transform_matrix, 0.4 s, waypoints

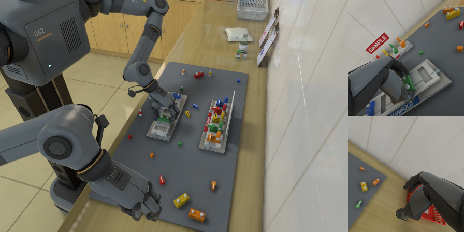R 610 -351 252, 0 0 -100, 100 3 0, 60, tips 17 9 123, 27 85 125, 6 85 125, -13 40 66. L 456 110 52, 1 -1 -100, -99 -10 0, 50, tips 17 -12 123, 26 -79 125, 6 -79 125, -13 -42 57. Base. Camera 786 -545 755, -29 66 -69, 92 40 0
right matrix: -0.032 0.999 -0.003 0.610 0.999 0.032 -0.003 -0.351 -0.003 -0.003 -1.000 0.252; gripper: 0.060; thumb: 0.017 0.009 0.123; index: 0.027 0.085 0.125; middle: 0.006 0.085 0.125; ring: -0.013 0.040 0.066
left matrix: 0.102 -0.995 0.006 0.456 -0.995 -0.102 -0.008 0.110 0.009 -0.005 -1.000 0.052; gripper: 0.050; thumb: 0.017 -0.012 0.123; index: 0.026 -0.079 0.125; middle: 0.006 -0.079 0.125; ring: -0.013 -0.042 0.057
base: 0.000 0.000 0.000

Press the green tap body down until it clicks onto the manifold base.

right thumb: 0.017 0.008 0.123
left matrix: 0.102 -0.995 0.006 0.456 -0.995 -0.102 -0.008 0.110 0.009 -0.006 -1.000 0.059; gripper: 0.057; thumb: 0.017 -0.010 0.123; index: 0.027 -0.084 0.125; middle: 0.006 -0.084 0.125; ring: -0.013 -0.041 0.062
